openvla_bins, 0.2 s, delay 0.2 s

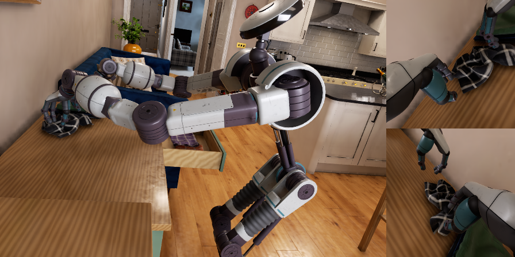R -573 -113 1513, -17 92 35, -83 5 -55, 41, tips 22 28 153, 30 89 155, 6 89 154. L -621 -36 1309, -17 92 37, 92 28 -28, 39, tips 22 -30 153, 30 -88 155, 6 -89 154. Base. Camera 1436, 15 -92 -35

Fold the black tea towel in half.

131 133 130 130 115 124 87 128 128 128 128 128 128 128 128 128 127 131 138 128 129 127 87 128 128 128 128 128 128 128 128 128 128 128 128
